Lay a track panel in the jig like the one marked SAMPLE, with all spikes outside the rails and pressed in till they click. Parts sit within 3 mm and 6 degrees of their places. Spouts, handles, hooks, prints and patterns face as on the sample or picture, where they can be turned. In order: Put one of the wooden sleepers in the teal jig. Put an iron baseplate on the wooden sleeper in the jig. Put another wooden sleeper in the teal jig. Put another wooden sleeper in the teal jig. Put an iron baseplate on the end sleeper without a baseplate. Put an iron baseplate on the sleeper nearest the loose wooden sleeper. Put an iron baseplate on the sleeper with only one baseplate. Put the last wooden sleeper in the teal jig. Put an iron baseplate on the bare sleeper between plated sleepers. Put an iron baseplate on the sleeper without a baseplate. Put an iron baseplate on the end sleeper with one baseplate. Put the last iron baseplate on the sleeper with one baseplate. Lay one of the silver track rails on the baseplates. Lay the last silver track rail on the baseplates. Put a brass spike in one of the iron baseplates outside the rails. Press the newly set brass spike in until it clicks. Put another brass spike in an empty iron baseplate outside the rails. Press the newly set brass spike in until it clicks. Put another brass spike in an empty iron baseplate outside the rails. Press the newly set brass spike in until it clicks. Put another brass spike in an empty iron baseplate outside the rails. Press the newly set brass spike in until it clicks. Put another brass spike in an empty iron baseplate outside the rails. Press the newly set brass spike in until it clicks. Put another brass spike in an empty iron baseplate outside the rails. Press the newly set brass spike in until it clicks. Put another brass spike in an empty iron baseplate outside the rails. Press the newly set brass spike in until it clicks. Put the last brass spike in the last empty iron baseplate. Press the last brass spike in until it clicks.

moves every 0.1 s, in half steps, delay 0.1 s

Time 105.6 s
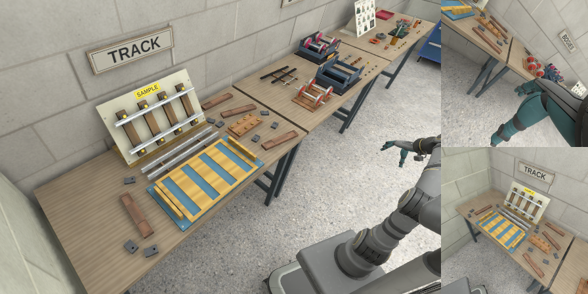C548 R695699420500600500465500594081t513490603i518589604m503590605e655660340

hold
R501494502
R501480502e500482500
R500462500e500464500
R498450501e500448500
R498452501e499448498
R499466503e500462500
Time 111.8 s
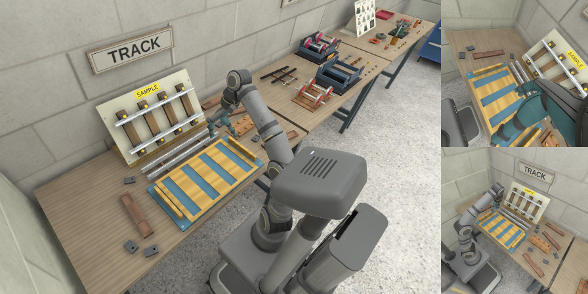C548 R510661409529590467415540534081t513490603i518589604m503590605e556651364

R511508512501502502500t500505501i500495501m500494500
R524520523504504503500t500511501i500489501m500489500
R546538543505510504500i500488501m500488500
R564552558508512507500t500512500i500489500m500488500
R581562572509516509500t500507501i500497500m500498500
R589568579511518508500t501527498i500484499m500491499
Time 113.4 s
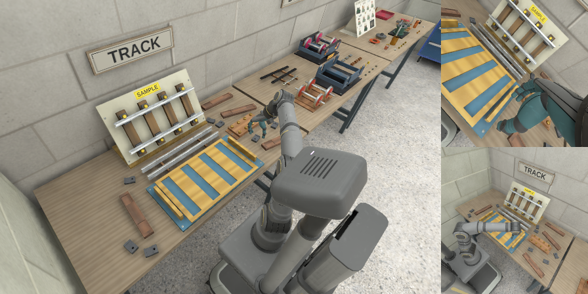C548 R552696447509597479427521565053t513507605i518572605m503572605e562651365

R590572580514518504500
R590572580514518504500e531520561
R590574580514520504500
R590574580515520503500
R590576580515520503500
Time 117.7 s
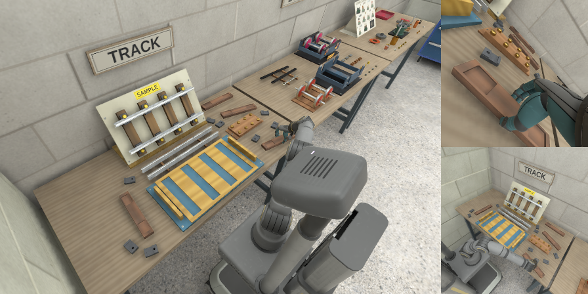C548 R593740484500600500450500587037t513514604i518563605m503564605e579667395

R498496501
R498492501
R498482501
R500472500
R496456502502504499500
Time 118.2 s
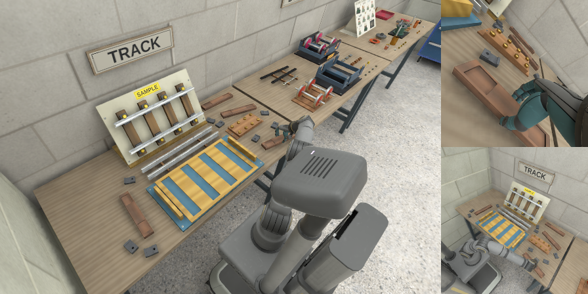C548 R593738484500600500450500586036t513514604i517563605m503564605e579667395

R492440502500514500500
R473430508500526500500
R447428516500538500500
R419438527500544500500
R399456533500548500500
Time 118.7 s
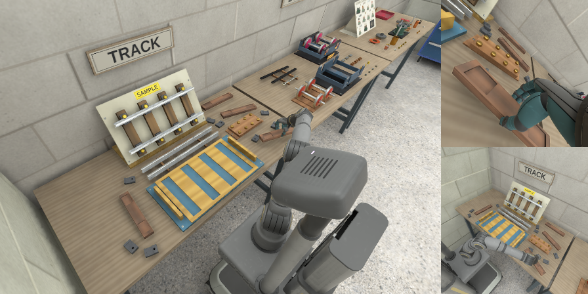C548 R588726485500600500463500593036t513514604i517563605m503564605e574663391

R388474530500548500500
R381488520502550499500
R381496499502550499500
R381496479502550499500
R389498456501550502500
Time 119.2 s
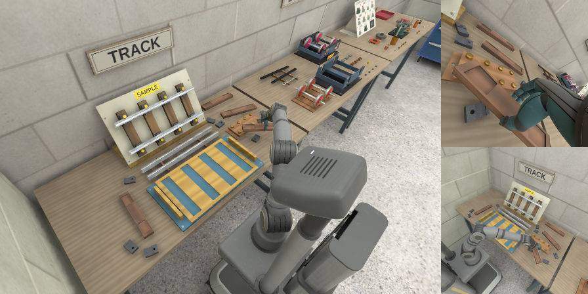C548 R566722489501600500497500600036t513514604i517563605m503564605e561659388

R395498439501550502500
R406498424501550502500
R412498416500550500500
R418498410500550500500
R423500406500550500500
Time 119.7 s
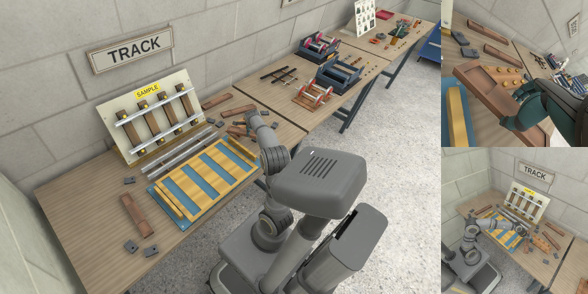C548 R546722476500600500531500595036t513514604i517563605m503564605e551655376

R426506404500550500500
R428512403500550500500
R434522409500548500500
R440536421499544498500
R456544440497536499500
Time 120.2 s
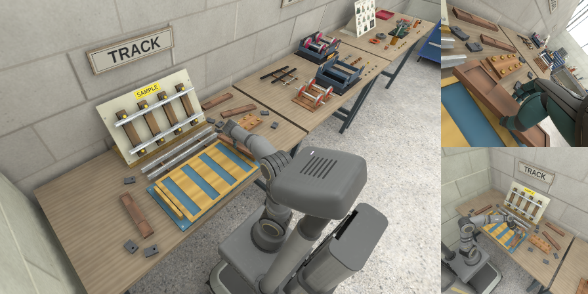C548 R530725455500600501563500578036t513514604i517563605m503563605e550653367

R473546464497526499500
R489536483498516501500
R497522495
hold
hold
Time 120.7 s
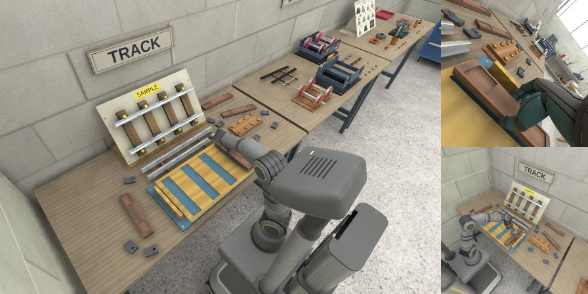C548 R526732450500600500572500569036t513514604i517563605m503563605e546654368

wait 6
R501508502
R501516502
R501520502
R501516502
R501512502
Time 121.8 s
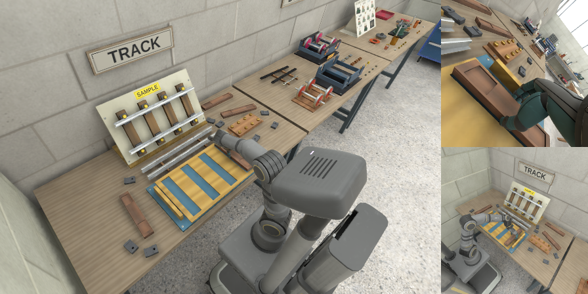C548 R526734451500600500572500569036t513514604i517563605m503563605e545654369

R500510500
R500508500
hold
hold
hold
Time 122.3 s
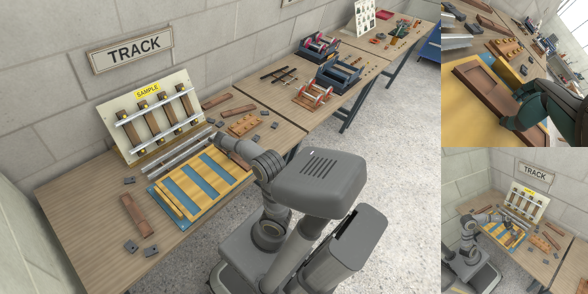C548 R526736451500600500572500569036t513514604i517563605m503564605e544655369

R501500502t502521495i500486497m501492498
R501502502t500507499i500495499m500497499
Rt500499500i500501500m500501500
R500500500t500499500
R500498500t500499500i500502500m500502500
R500496500t500499500i500502500m500503500
R500490500t500494500i500506500m500506500
R501482502t500490500i500510500m500509500
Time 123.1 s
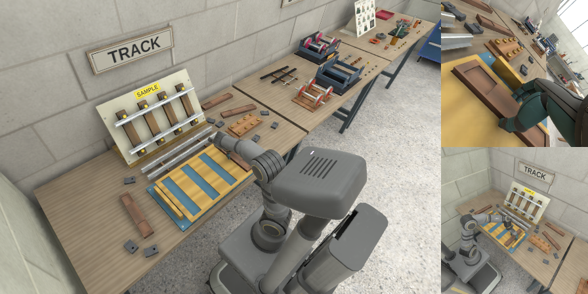C548 R526736451500600500572500569042t513511604i517566605m503566605e544655369

R501468502t500493500i500508500m500507500
R507454508i500504500
R525438525500496500500
R548428549502494499500
R573434574501492497500
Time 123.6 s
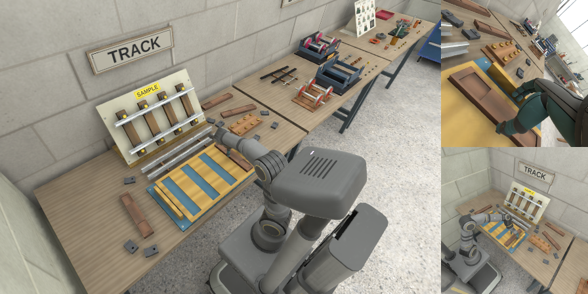C548 R527730452500600500572500570058t513504605i517574605m503574605e547654368

R590450592499490498500
R600470602500490500500t500501500
R605482607500488500500
R606492609502490499500
R607496608502490499500
